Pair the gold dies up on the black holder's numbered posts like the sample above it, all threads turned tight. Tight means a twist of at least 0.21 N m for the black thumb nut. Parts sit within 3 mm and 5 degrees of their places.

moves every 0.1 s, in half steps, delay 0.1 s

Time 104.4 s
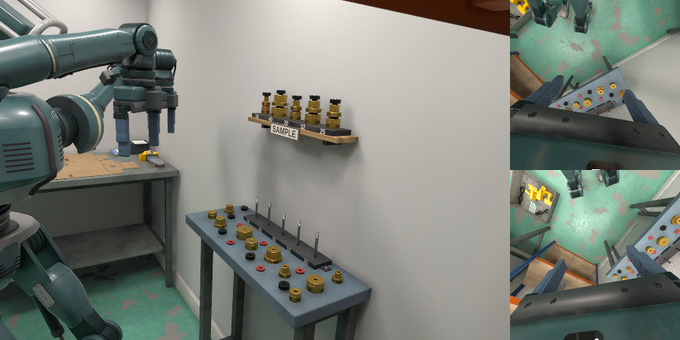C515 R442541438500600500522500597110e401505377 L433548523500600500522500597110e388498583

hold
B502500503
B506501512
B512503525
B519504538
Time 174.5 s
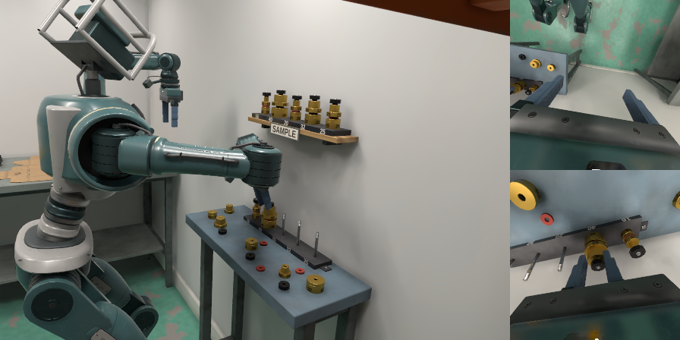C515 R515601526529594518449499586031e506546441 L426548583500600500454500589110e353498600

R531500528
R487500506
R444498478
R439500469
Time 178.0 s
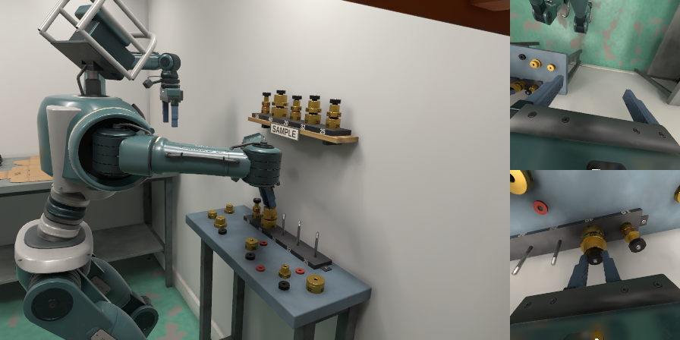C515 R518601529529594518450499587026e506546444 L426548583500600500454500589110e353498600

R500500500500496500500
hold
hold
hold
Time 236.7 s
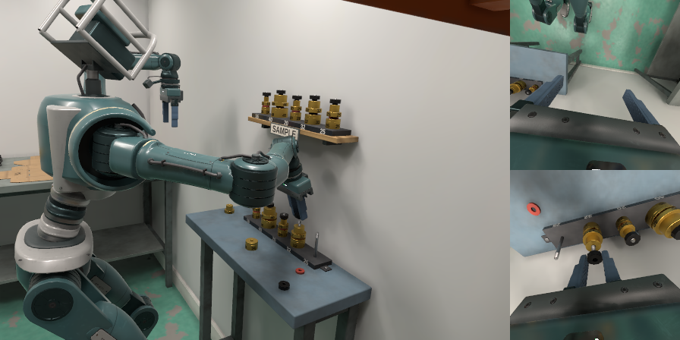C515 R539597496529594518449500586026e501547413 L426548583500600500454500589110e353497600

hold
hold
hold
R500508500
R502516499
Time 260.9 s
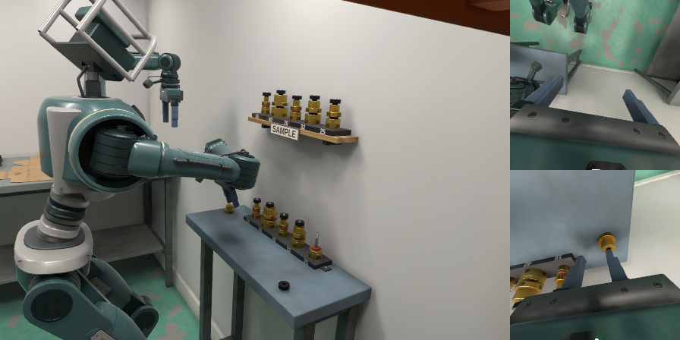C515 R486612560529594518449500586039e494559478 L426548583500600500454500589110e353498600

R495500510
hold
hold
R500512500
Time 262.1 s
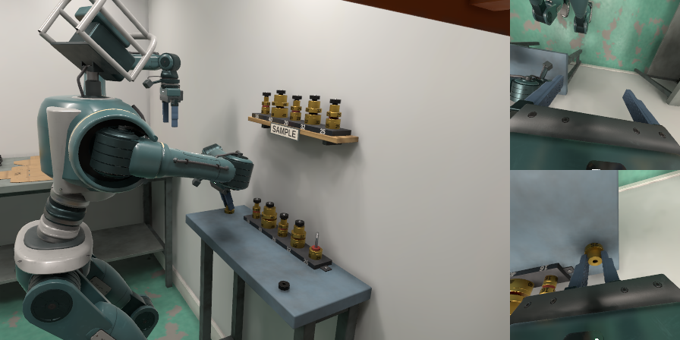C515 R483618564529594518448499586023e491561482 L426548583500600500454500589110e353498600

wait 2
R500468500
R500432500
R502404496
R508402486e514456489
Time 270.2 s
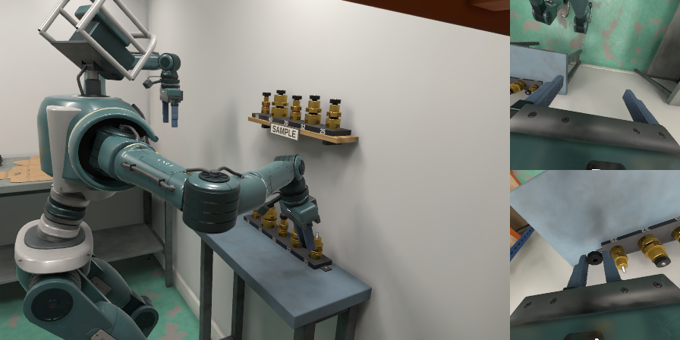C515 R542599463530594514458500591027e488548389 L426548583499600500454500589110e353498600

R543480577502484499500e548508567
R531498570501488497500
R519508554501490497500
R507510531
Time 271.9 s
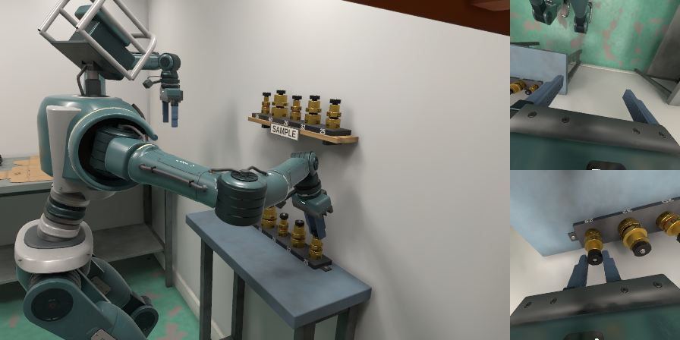C515 R549603479529594517449500586034e496552403 L426548583500600500454500589110e353498600

R518502506
R531504512
R524504516500502500500
R500502512
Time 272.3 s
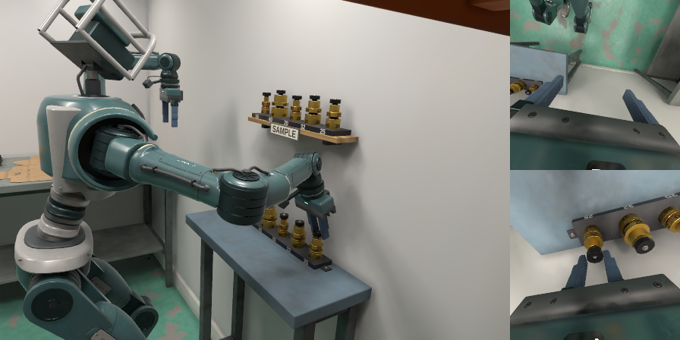C515 R553603480529594518449500586030e498552406 L426548583500600500454500589110e353498600

R461500491
R438500468
R452500468
R490500483
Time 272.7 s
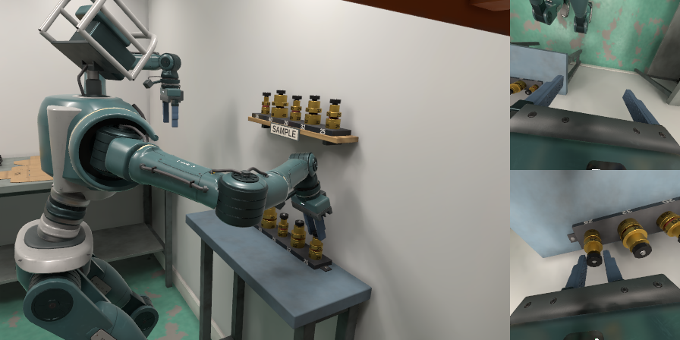C515 R547603478530594517449500586030e495552401 L426548583500600500454500589110e353498600

R537500507
R561500531
R548498532
R512498519
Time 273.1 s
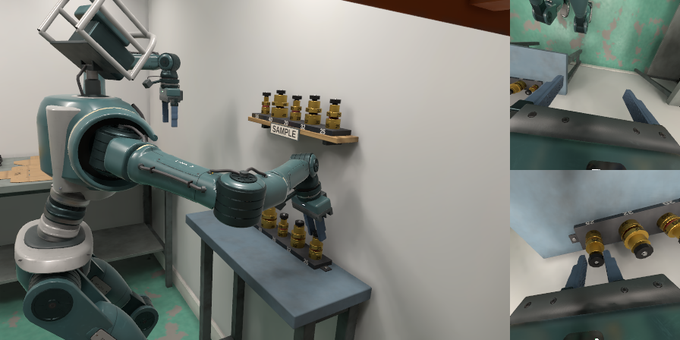C515 R551603479528594518449499586031e497553404 L425548583500600500454500589110e353498600

R464500491
R439500469
R452500468
R490500480
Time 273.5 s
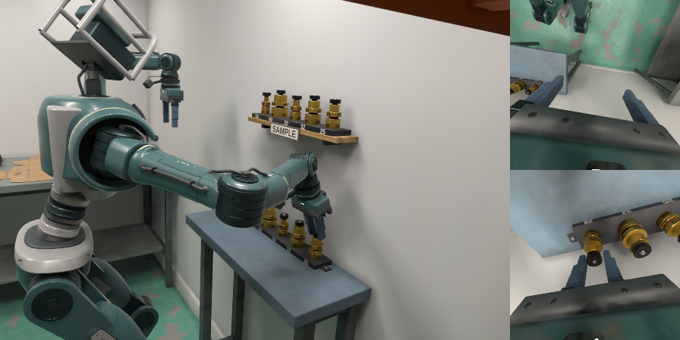C515 R545603477529594517449500586030e494552399 L426548583500600500454500589110e353498600

R536502509
R561502531
R548500532
R512500519
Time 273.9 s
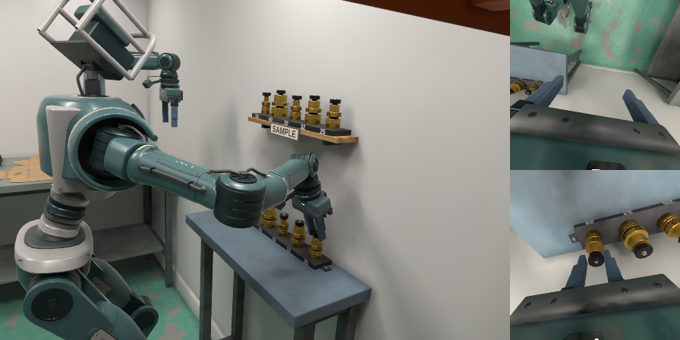C515 R551603479528594518449499586031e497553404 L425548583500600500454500589110e353498600

R464500491
R439500469
R452500468
R491498482
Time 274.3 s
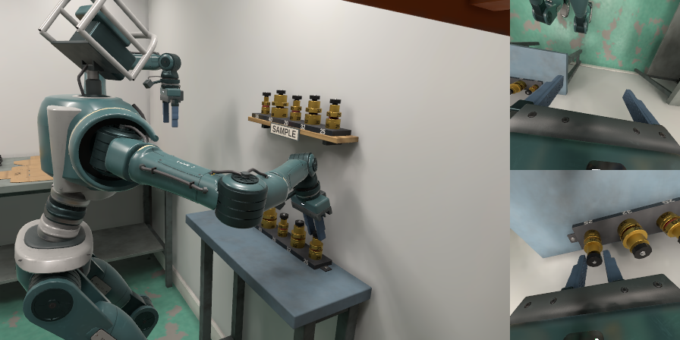C515 R545603477530594517449500586030e494552399 L426548583500600500454500589110e353498600

R536500509
R561500531
R548500532
R510500517
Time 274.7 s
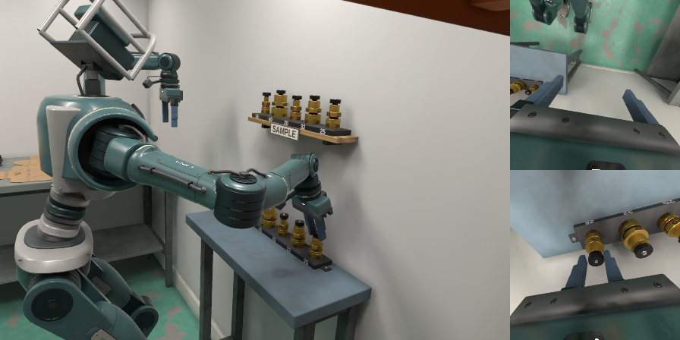C515 R551603479529594518449499586031e497553404 L425548583500600500454500589110e353498600

R464500491
R439500469
R452500468
R488500481
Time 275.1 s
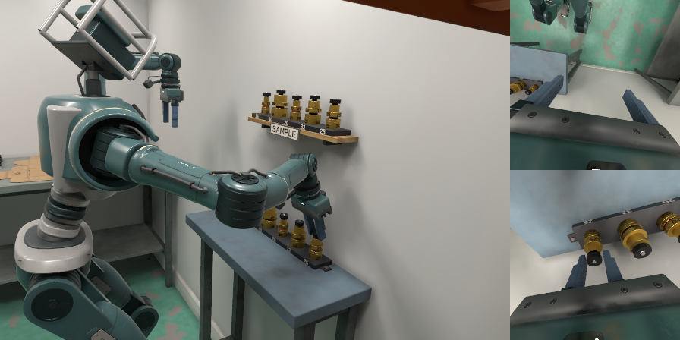C515 R547603478530594517449500586030e495553401 L426548583500600500454500589110e353498600

R537500507e513494520
R562500532
R548498532
R512500519
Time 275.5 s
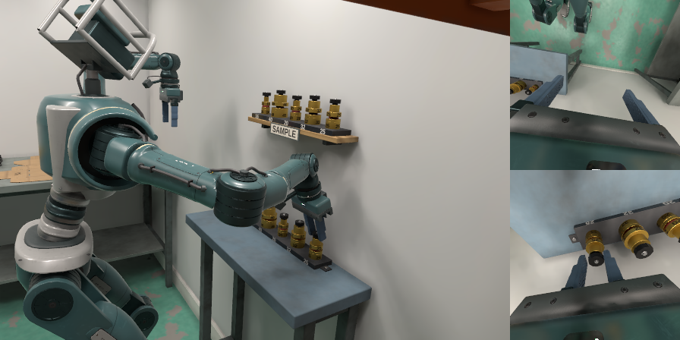C515 R550603479528594518449499586031e497552404 L425548583500600500454500589110e353497600

R464500491
R439500469
R452500468
R490500480
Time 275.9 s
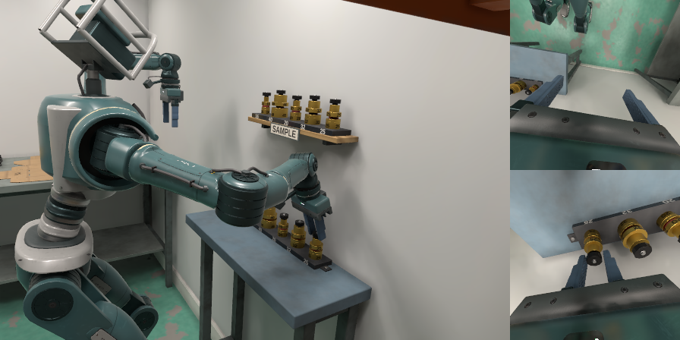C515 R545603477529594517449500586030e494552399 L426548583500600500454500589110e353497600

R537500507
R561500531
R549498533
R512500519
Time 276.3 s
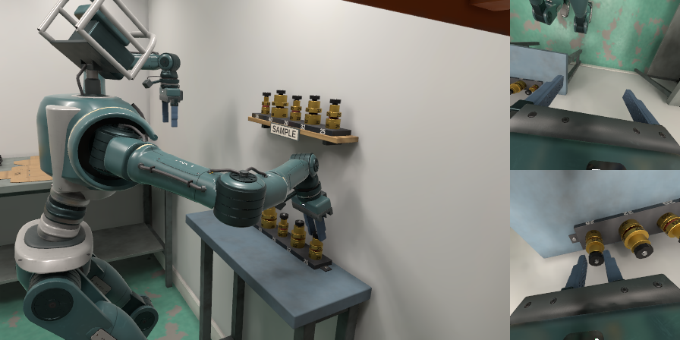C515 R552603480529594518449499586030e498553406 L426548584500600500454500589110e353497600

R464500491
R438500468
R448500476
R476500491
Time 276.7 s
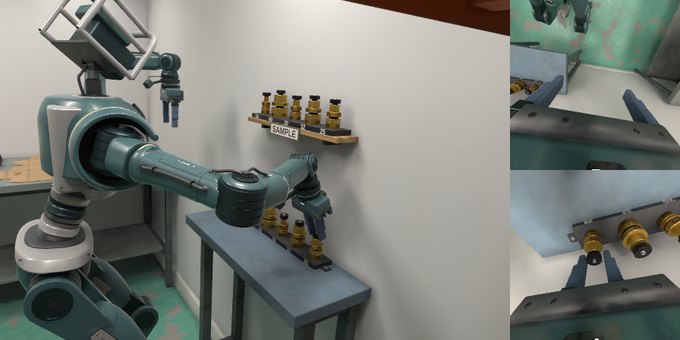C515 R545603477529594517449500586030e494552400 L426548583500600500454500589110e353497600

hold
hold
R505500492
R514498489
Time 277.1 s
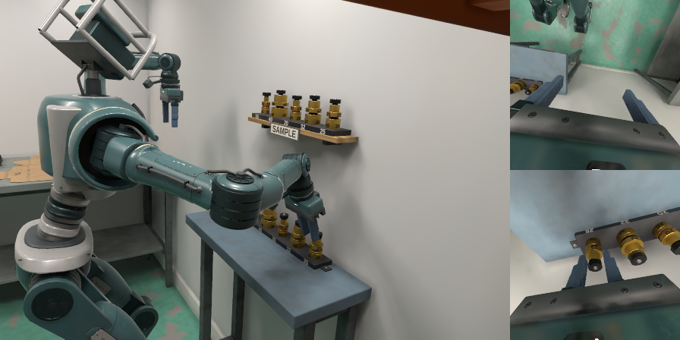C515 R544603477529594517449500586030e494552399 L426548583500600500454500589110e353497600

R540498508
R559500532
R550500532
R514500519
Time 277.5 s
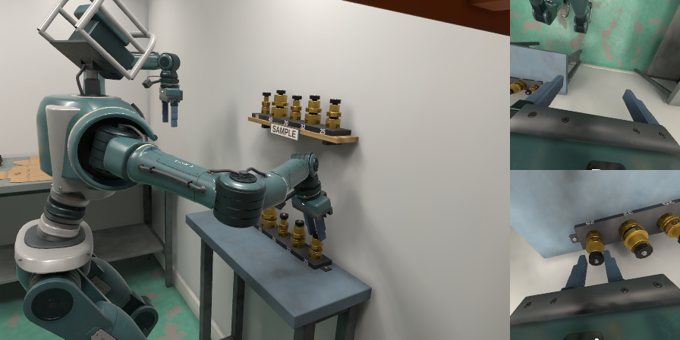C515 R552603480528594518449499586030e498553406 L425548583500600500454500589110e353497600

R464498491
R440498471500498500500
R466500479501490502500
R510500501501482502500
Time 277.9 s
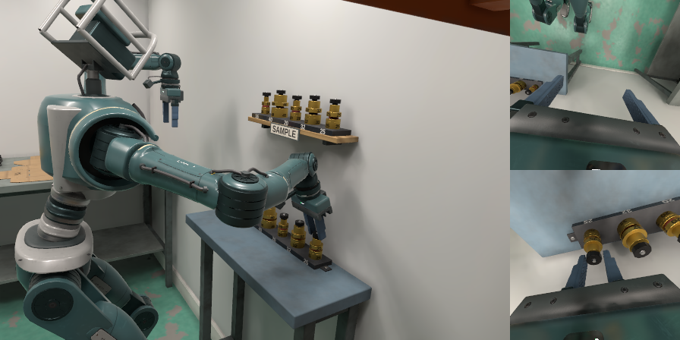C515 R547603478529594517449500586030e496552402 L426548583500600500454500589110e353497600

R524500509500482500500
R512500504500484500500
hold
R499500498500496500500
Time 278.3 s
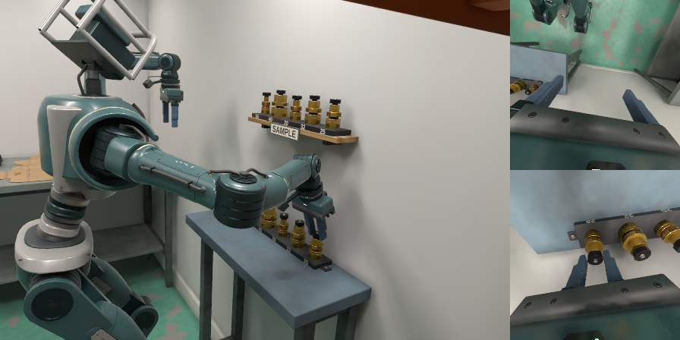C515 R549603478526594522438499578030e496552402 L426548583500600500454500589110e353497600

hold
R500502500500500500470
hold
R502500499
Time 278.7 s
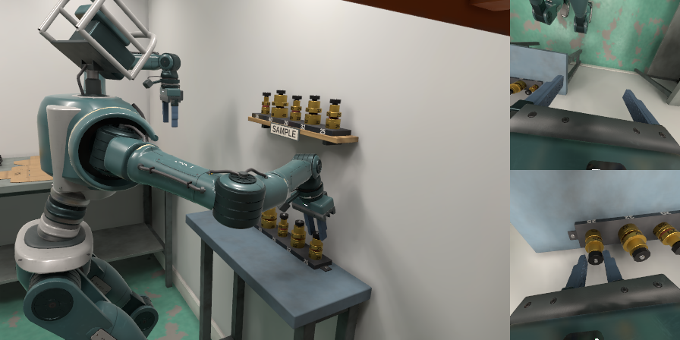C515 R549603478526594522437499578027e495552402 L426548583500600500454500589110e353497600

hold
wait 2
R502500499500514500500
R502500499500526500500
R502500499500530500500
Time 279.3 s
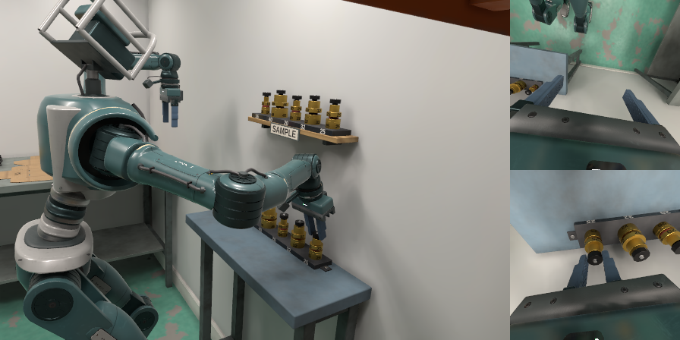C515 R549603478527594521440499580027e496553402 L426548583500600500454500589110e353497600

R502500499500530500500
R501500497500532500500
R501500497500532500500
R500500500500500500500
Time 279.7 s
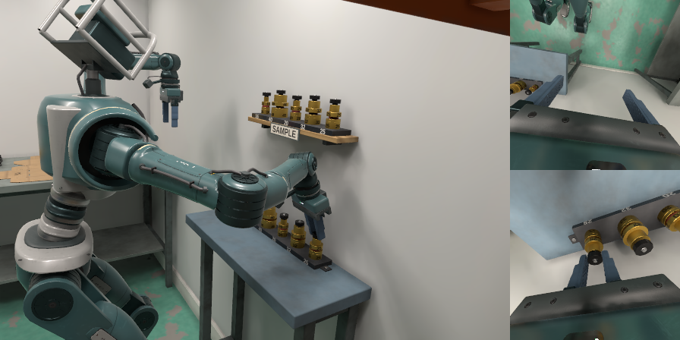C515 R549603478531594515458499591026e496553404 L426548583500600500454500589110e353497600

hold
hold
hold
hold
R500500500500498500510
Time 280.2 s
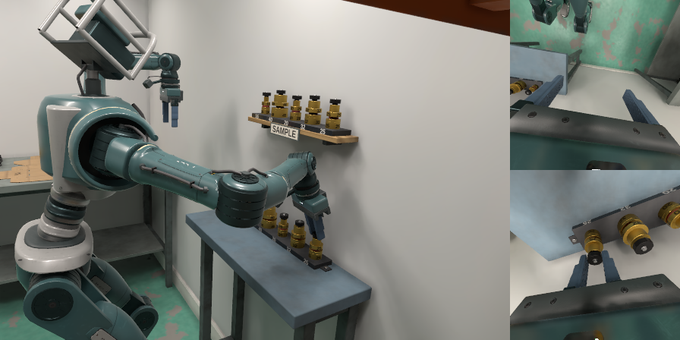C515 R549603478531594515459499591026e496553404 L426548583500600500454500589110e353497600

hold
hold
hold
hold
R486490492
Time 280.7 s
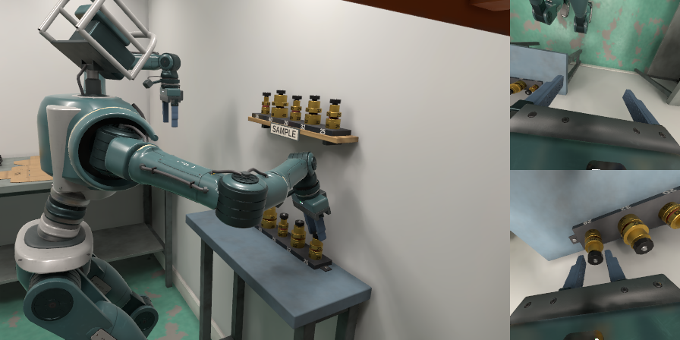C515 R549603478531594515458499591036e496553404 L426548583500600500454500589110e353497600

R462474481500498500540
R441460473500496500540
R425456473500492500538
R415458477500490500500
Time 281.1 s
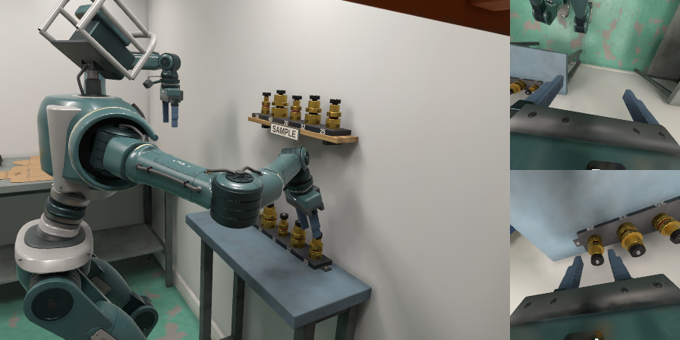C515 R542598475531594515457499590051e494551398 L426548583500600500454500589110e353497600

R412458479500488500500
R420462484498490501500
R435470486498492501500
R458482493500494500500
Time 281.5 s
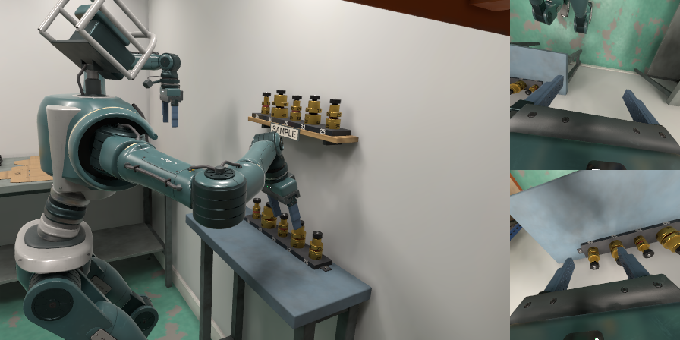C515 R525589470530594517450500587080e487547389 L426548583500600500454500589110e353497600

R482494497
hold
hold
R500500500
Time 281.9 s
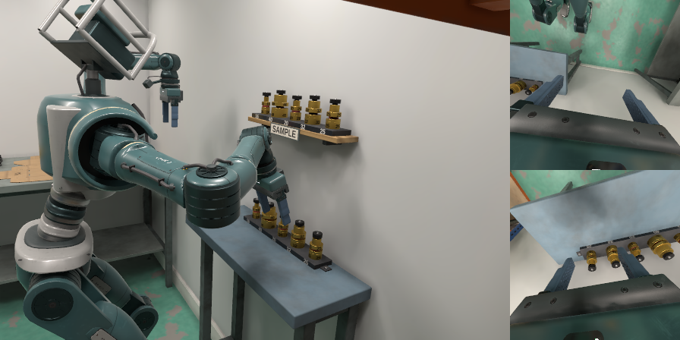C515 R519587469530594518448500586080e485546387 L426548583500600500454500589110e353497600

hold
hold
hold
hold
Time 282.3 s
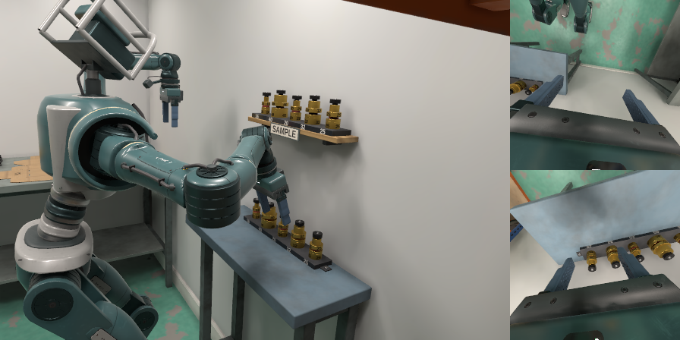C515 R519587469529594518448500586080e485546387 L426548583500600500454500589110e353497600

hold
hold
hold
hold
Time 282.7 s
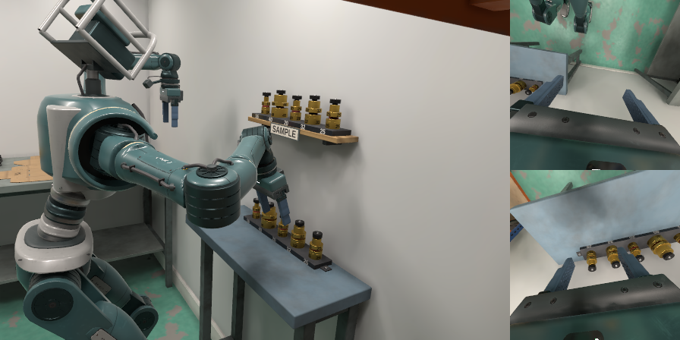C515 R519587469530594518448500586080e485546387 L426548583500600500454500589110e353497600

done
